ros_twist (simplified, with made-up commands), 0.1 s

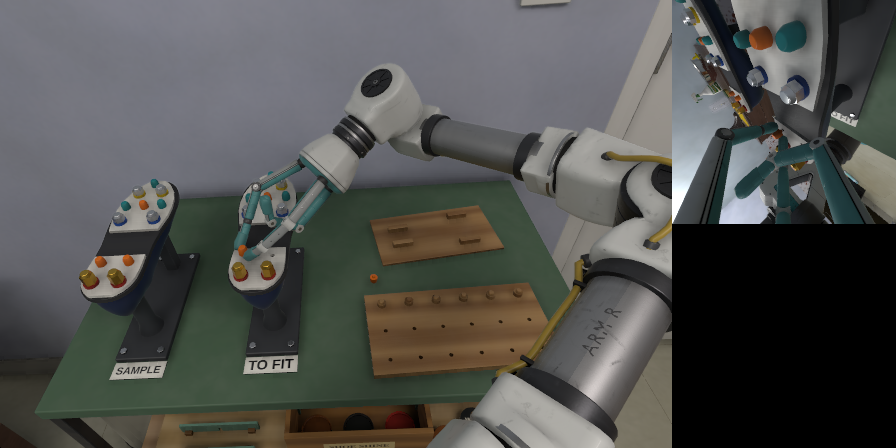R 503 -36 167, -46 71 -53, -59 -69 -41, 35, tips 0 -17 203, -38 -22 122, -10 4 200. Base. Camera 87 -177 590, 74 3 -67, -2 -100 -6

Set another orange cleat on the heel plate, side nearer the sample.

twist: {linear: {x: -0.001, y: 0.000, z: -0.012}, angular: {x: 0.00, y: 0.00, z: 0.00}}
gripper: {position: 0.033}
thumb: {thumb_x: 0.000, thumb_y: 0.000, thumb_z: 0.000}
index: {index_x: 0.000, index_y: 0.000, index_z: 0.000}
middle: {middle_x: 0.000, middle_y: 0.000, middle_z: 0.000}
cmd_vel: {linear: {x: 0.000, y: 0.000}, angular: {z: 0.00}}
